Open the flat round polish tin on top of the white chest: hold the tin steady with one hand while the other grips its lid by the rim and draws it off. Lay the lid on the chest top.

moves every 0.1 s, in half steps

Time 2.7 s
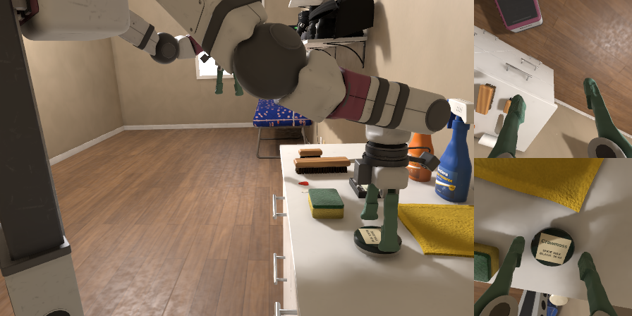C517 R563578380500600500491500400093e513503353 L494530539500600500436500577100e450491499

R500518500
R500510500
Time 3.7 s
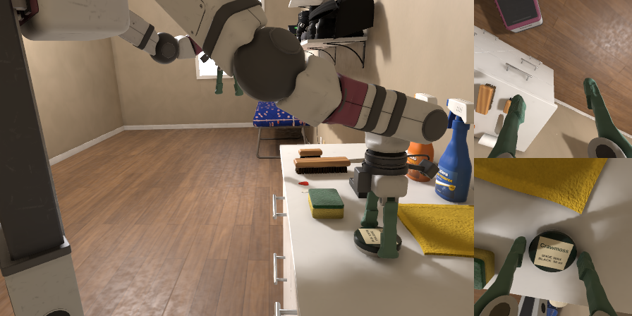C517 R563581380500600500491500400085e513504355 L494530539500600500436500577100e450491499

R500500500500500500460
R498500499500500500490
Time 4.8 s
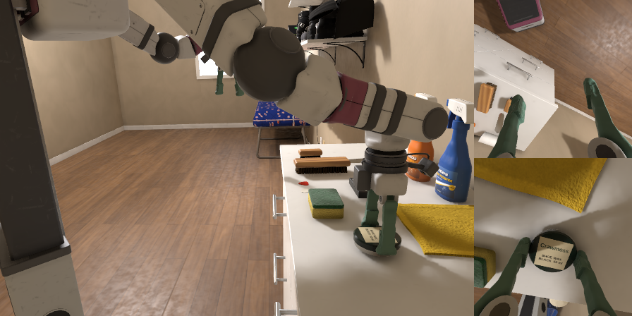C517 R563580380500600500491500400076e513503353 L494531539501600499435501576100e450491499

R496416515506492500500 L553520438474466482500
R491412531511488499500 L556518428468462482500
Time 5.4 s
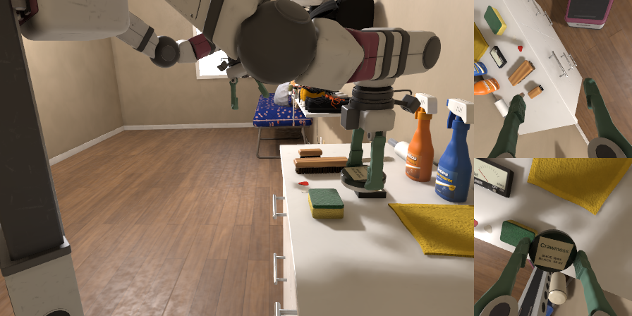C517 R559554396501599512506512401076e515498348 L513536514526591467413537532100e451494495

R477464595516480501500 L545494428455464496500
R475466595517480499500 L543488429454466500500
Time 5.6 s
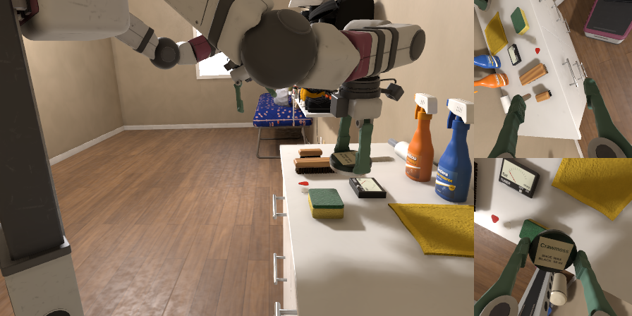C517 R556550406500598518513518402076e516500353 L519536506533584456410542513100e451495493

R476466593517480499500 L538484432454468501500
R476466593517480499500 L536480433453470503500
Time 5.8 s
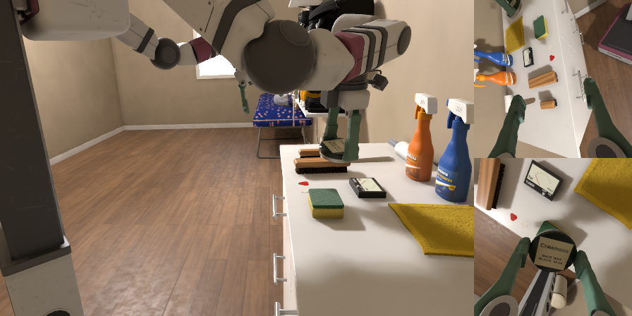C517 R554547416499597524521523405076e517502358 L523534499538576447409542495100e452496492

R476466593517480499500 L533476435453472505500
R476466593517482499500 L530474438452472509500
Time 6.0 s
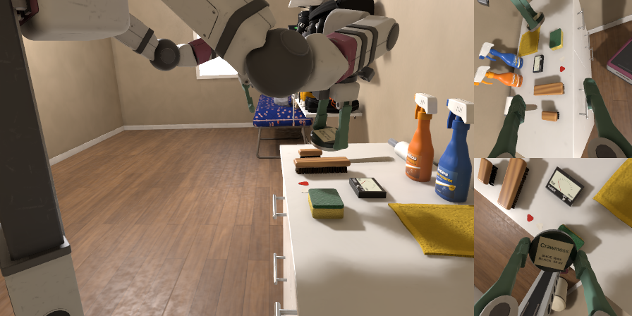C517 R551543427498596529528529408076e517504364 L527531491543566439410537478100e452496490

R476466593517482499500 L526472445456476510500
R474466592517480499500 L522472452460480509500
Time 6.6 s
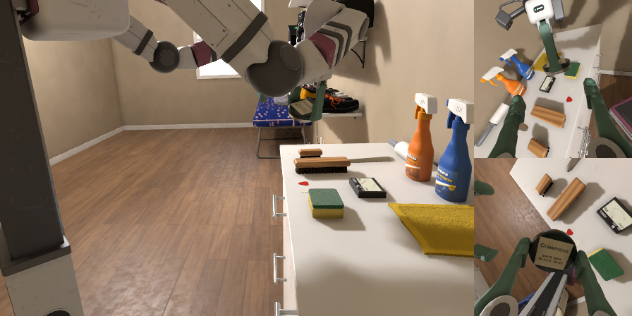C517 R543532457492589544545543422076e518506386 L533525479549546426414516452100e452498488

R483478560509490498500
R488484542506494500500 L498500499
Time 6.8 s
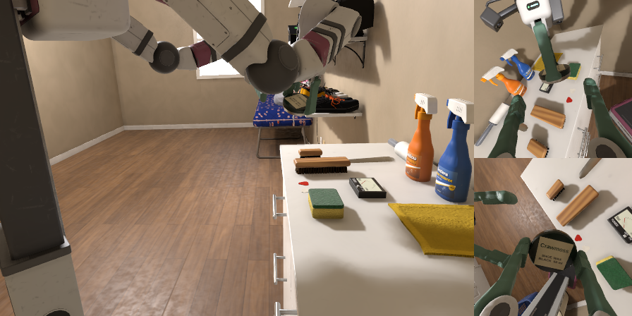C517 R541530464490588546549545425076e518505392 L533525479550546426414516452100e452498488

R494490521
hold
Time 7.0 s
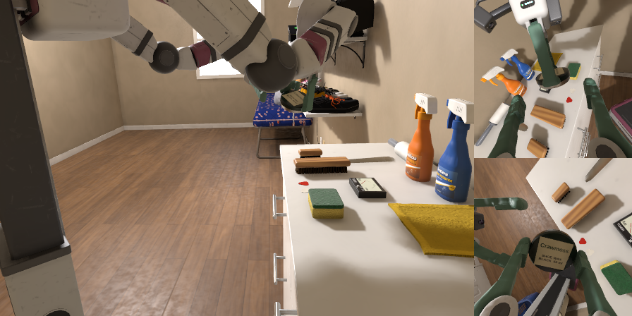C517 R540529467490587547549546426076e517505394 L533525479550546426414516452100e452498488

hold
hold
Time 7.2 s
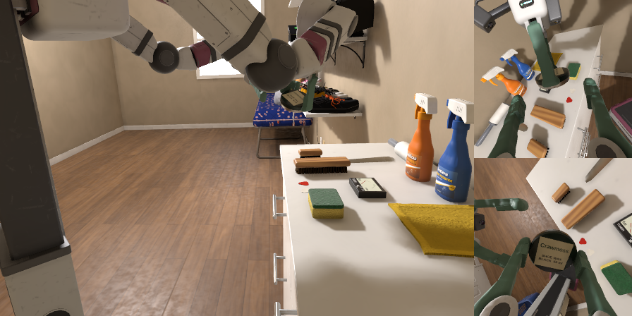C517 R540529467490587548549546426076e517505394 L533525479550546426414516452100e452498488

hold
hold
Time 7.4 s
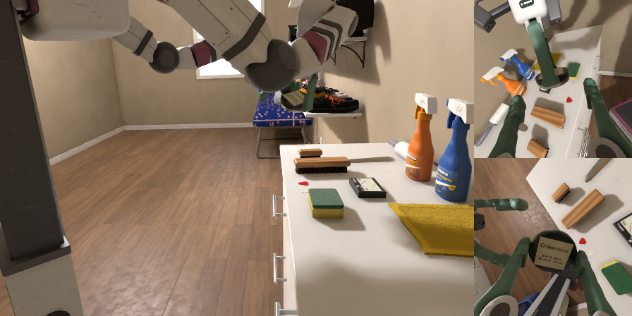C517 R540529467490587548549546426076e517505394 L533525479550546426414516452100e452498488

L509510484
L520520466
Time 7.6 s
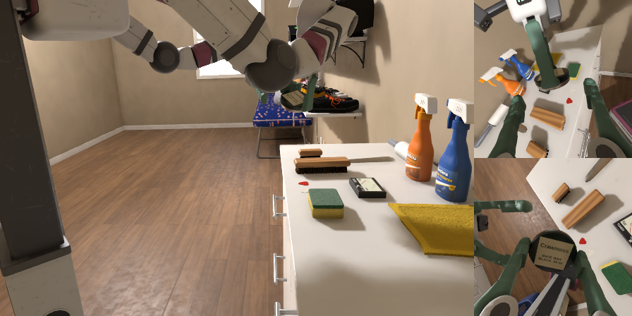C517 R540529467490587547549546426076e517505394 L533526478550546426414516452100e452498487

L527524458
L529524458502500501493
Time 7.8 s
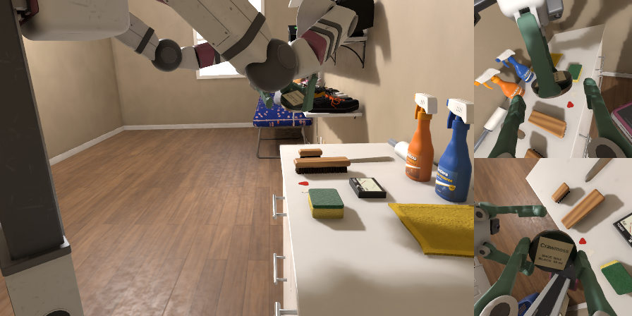C517 R540529467490587547549546426076e517505394 L536528473549545426414516452100e455497484

L524522465
L518516474
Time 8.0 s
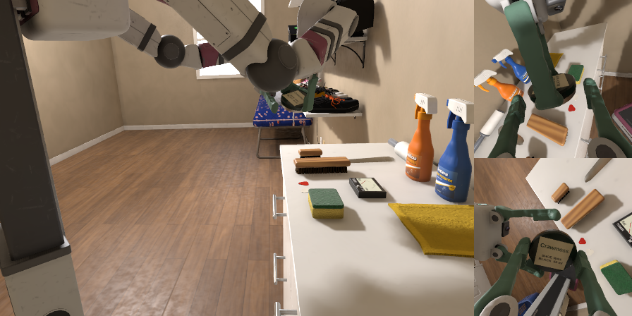C517 R541529467490587548549546426076e517505394 L540531468549546426414516452098e457494482

L511512482
L508508488
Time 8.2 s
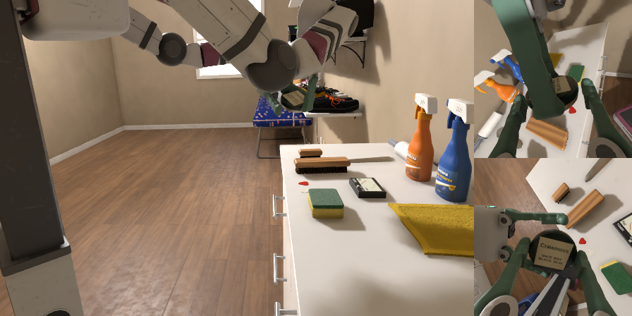C517 R540529467490587548549546426076e517505394 L541532467549546426414516452093e459493481

hold
L501500498
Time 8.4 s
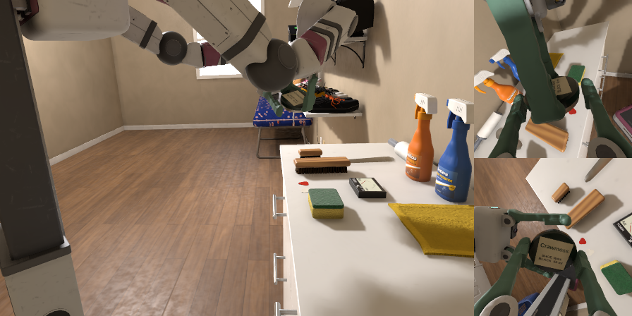C517 R540529467490587548549546426076e517505394 L541533466549546426414516452093e459492481

hold
L498500499500500500460
L498500499500500500460
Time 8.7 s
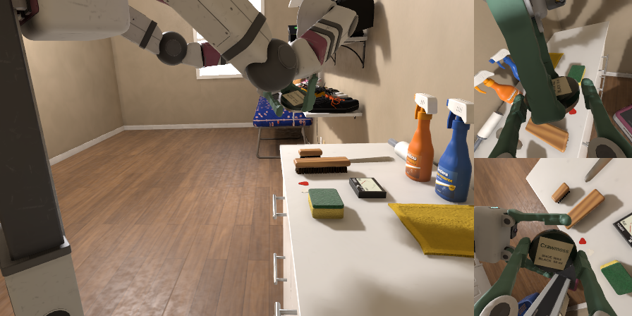C517 R540529467490587548549546426076e517505394 L541533466549546426414516452093e459493481

L500500500500500500460
hold
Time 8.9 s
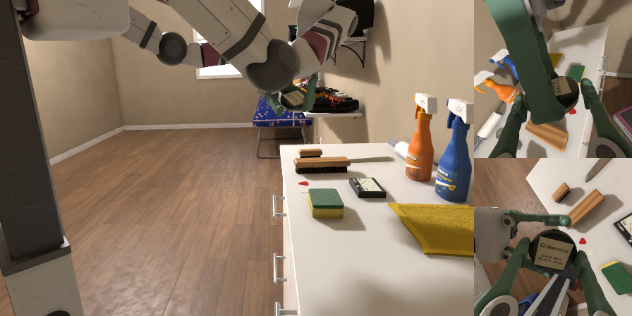C517 R540529467490587548549546426076e517505394 L541533466549546426414516452088e459493481

L500500500500500500460
L500498500500500500460
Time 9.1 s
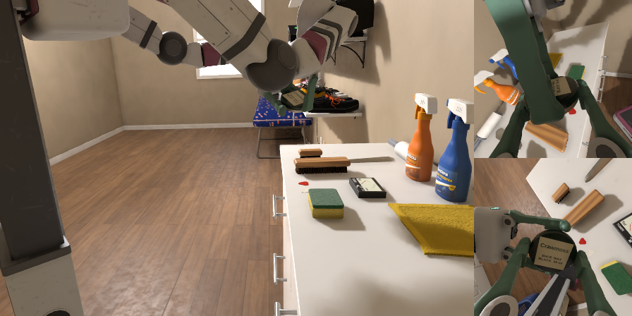C517 R540529467490587548549546426076e517505394 L541533466549546426414516452075e459492481

L499498502500500500490
L499498502500500500490
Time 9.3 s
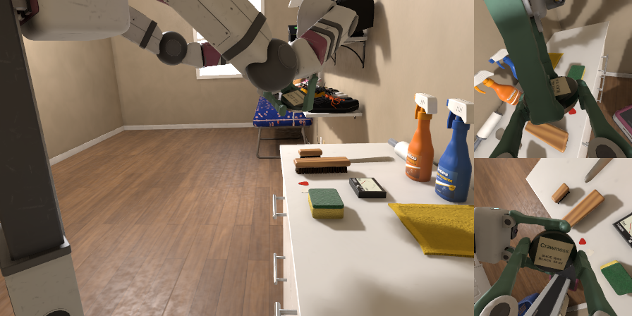C517 R541528467490587548549546426076e518505394 L541533466549546426414516452074e459492481

L499500502500500500490
hold
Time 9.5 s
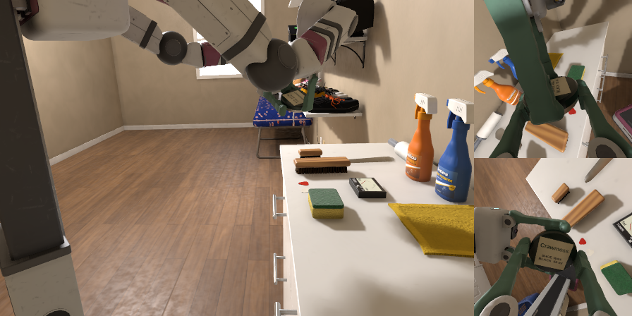C517 R540528467490587548549546426076e518505394 L541533466549546426414516452074e459492481

hold
hold
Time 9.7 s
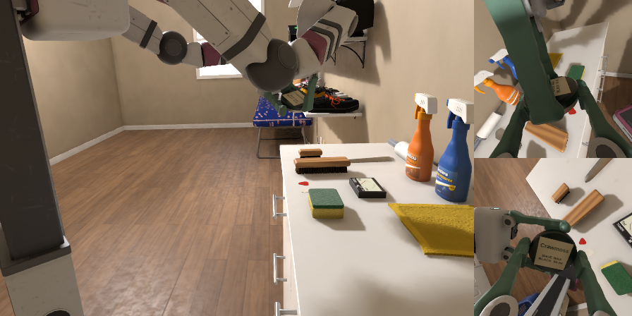C517 R540529467490587548549546426076e517505394 L541533466549546426414516452074e459492481

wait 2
R499492496
R500486492
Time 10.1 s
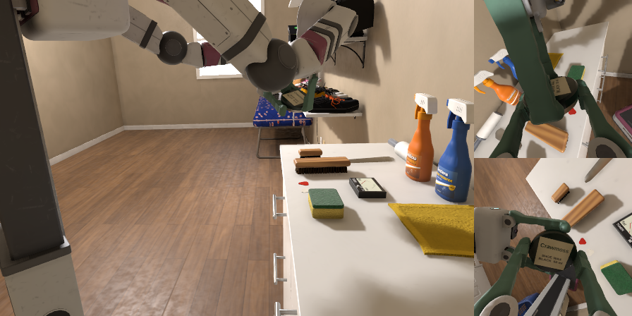C517 R541528467490587548549546426076e518505394 L541533466549546426413516452074e459492481

R499478487 L499500502
R501470484
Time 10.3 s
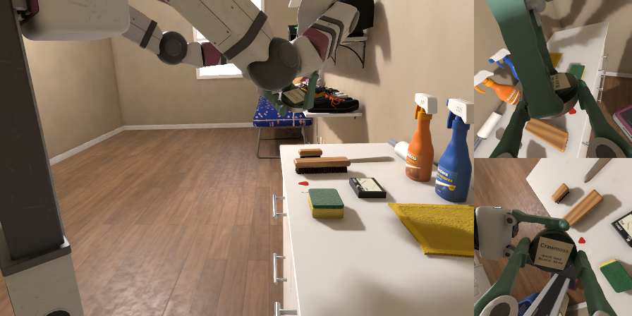C517 R541526465490587548549546426076e519504393 L541533466549546426414516452074e459492481

R502472484
R504472485
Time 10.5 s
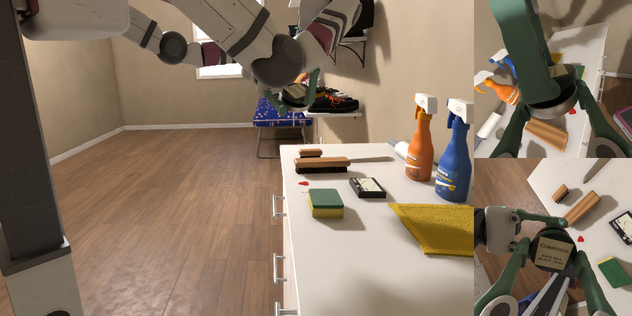C517 R541523464490587548549546426076e520503392 L541533466549546426414516452074e459492481

R502472484
R502472484
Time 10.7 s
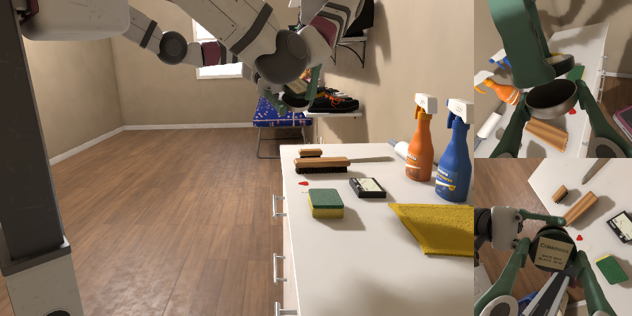C517 R541520462490587548549546426076e522501390 L541533466549546426414516452074e459492481

R500482492
R501494498
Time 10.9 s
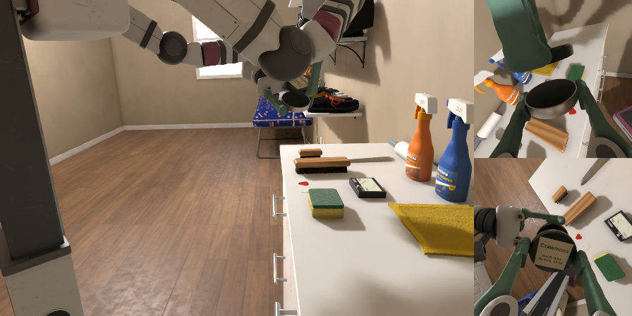C517 R542518461490587548549546426076e523500390 L541533466549546426414516452074e459492481

hold
hold
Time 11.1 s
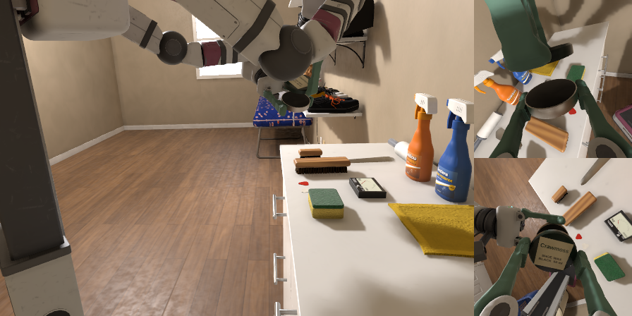C517 R542518461490587548549546426076e523500390 L541533466549546426414516452074e459492481

R509512482498504499500
R522528460494508500500
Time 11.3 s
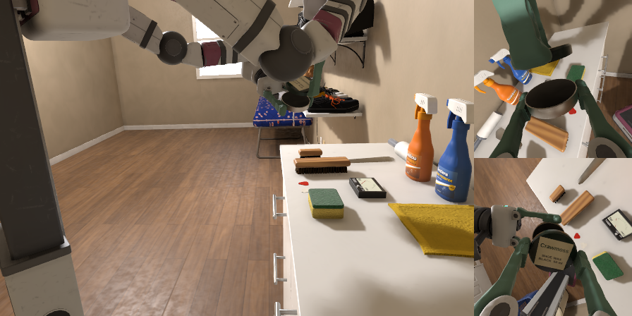C517 R543520458491588547548545424076e523500388 L541533466549546426414516452074e459492481

R533542443489514501500
R538552432485518502500
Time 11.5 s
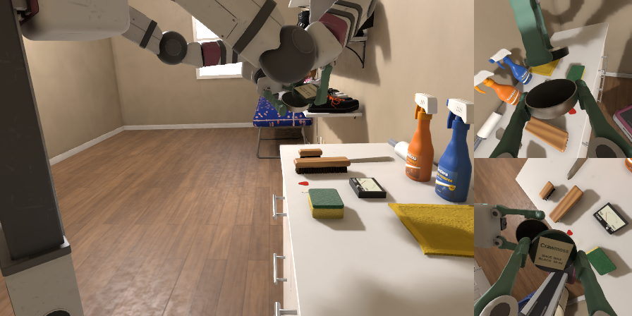C517 R546523454492589544544543421076e523501384 L541533466549546426414516452074e459492481

R542558427481522501500
R542560427479524500500
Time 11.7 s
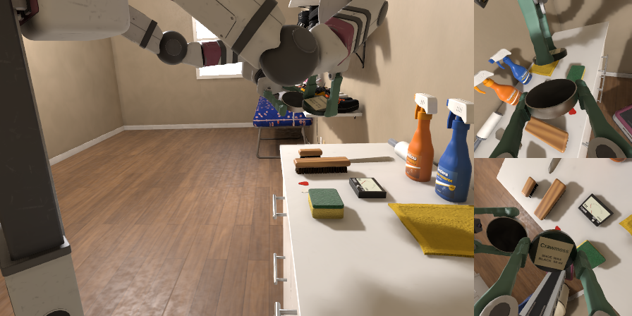C517 R552531443496593537535536414076e523501378 L541533466549546426414516452074e459492481

R541562429479524502500
R541564430479526502500
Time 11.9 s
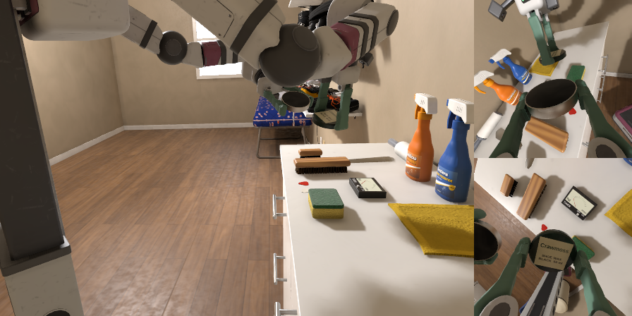C517 R556538435497595530526529408076e522501375 L541533466549546426414516452074e459492481

R541564430479526502500
R541566430479526502500
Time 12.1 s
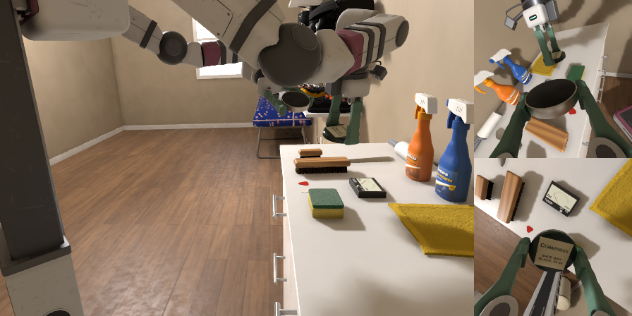C517 R560544430498597524519524405076e522501372 L541533466549546426414516452074e459492481

R538570434477524500500
R534574439479524500500
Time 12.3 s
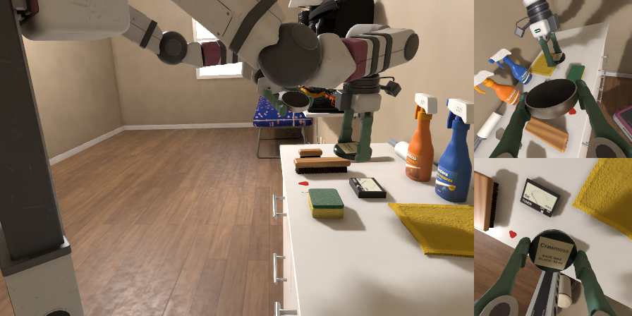C517 R565554421500599514508514401076e522501372 L541533466549546426414516452074e459492481

R528578452481522501500
R521582462482520499500
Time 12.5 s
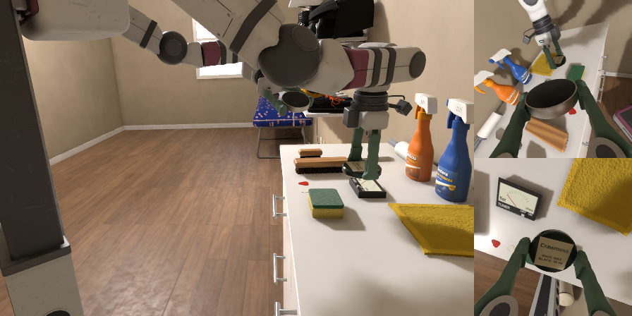C517 R568563415500600507499507400076e522501373 L541533466549546426414516452074e459492481

R515580477485518500500
R508572488490514499500
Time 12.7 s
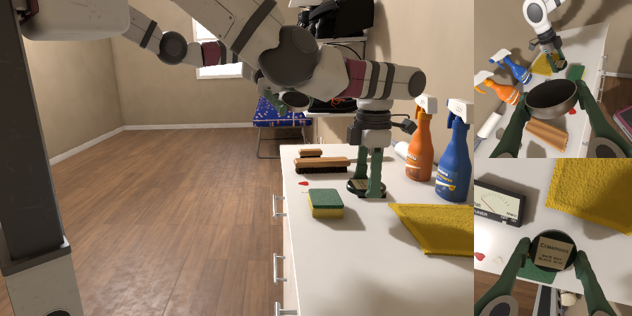C517 R569569413499600503494503400076e522502377 L541533466549546426414516452074e459492481

R503560497494506498500
R500550500
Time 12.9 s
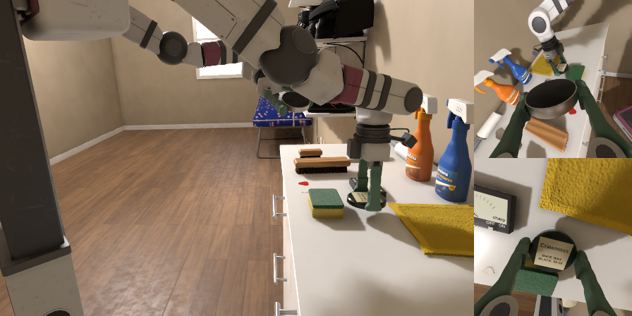C517 R570578412500600500491500400076e523501381 L541533466549546426414516452074e459492481

R499536502
R499524502
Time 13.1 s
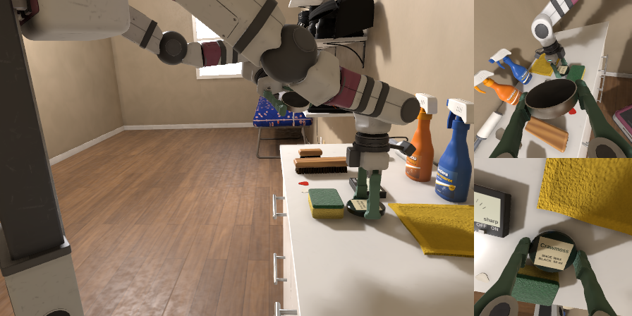C517 R570581412500600500491500400076e523501383 L541533466549546426414516452074e459492481

R499514502
R498510499
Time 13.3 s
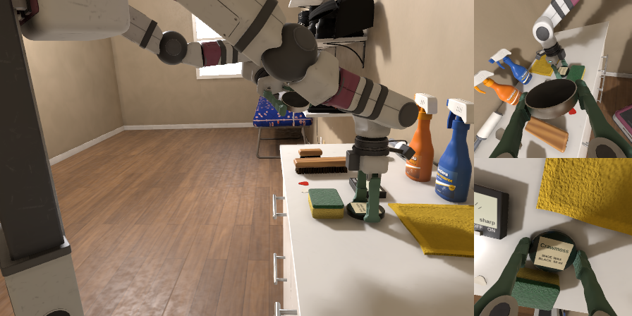C517 R570583412500600500491500400076e524500385 L541533466549546426414516452074e459492481

R500504500
hold
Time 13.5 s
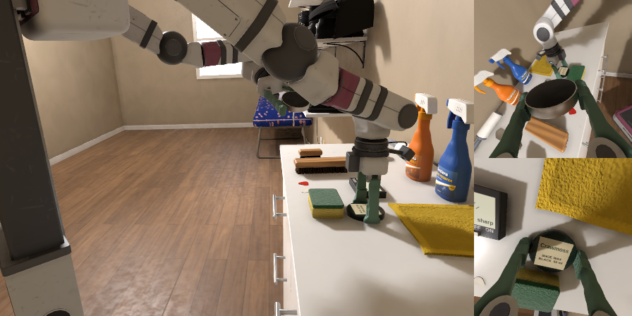C517 R570583412500600500491500400076e524500385 L541533466549546426414516452074e459492481

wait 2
R500500500500500500513
hold
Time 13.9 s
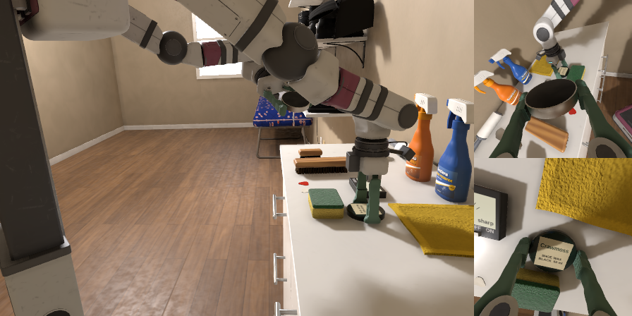C517 R570583412500600500491500400076e524500385 L541533466549546426414516452074e459492481

hold
hold
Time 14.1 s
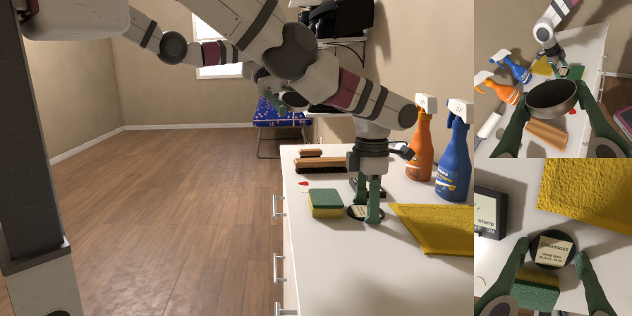C517 R570583412500600500491500400085e524500386 L541533466549546426414516452074e459492481

hold
hold
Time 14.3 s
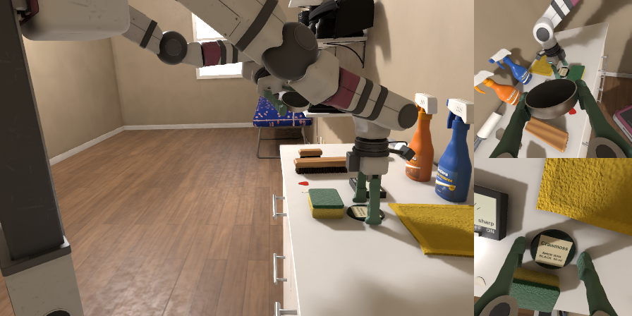C517 R570583412500600500491500400089e524500386 L541533466549546426414516452074e459492481

R500484500
R500456500
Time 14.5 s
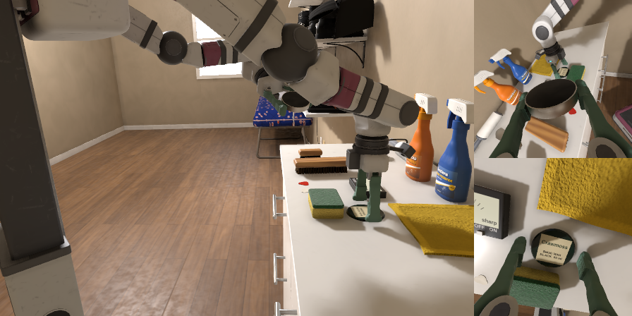C517 R570582413500600500491500400089e523500384 L541533466549546426414516452074e459492481

R497428503506494500500
R493410510513486499500
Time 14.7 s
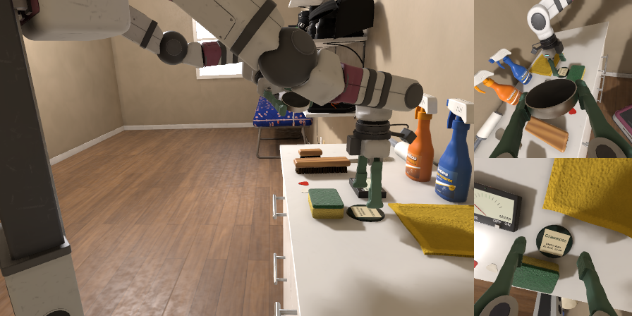C517 R570572413501600503495503400089e522502379 L541533466549546426414516452074e459492481

R486402519515482500504
R479402531516480501500
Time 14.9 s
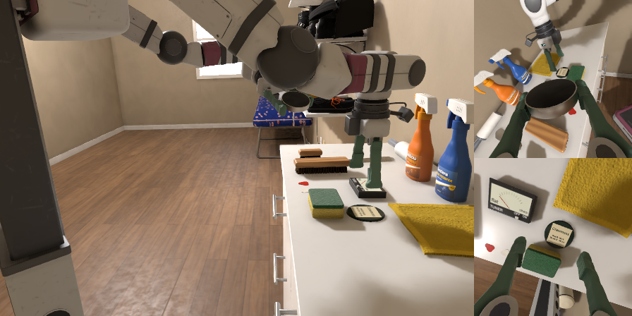C517 R568561416501600509502509400089e521502373 L541533466549546426414516452074e459492481

R472408546517478499500 L499500502
R465416557519476499500
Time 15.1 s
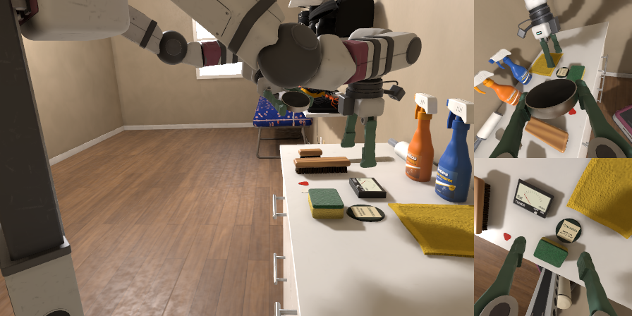C517 R565551421501599516510516402092e522501371 L541533466549546426414516452074e459492481

R461422564521476500500
R458424567521476500500
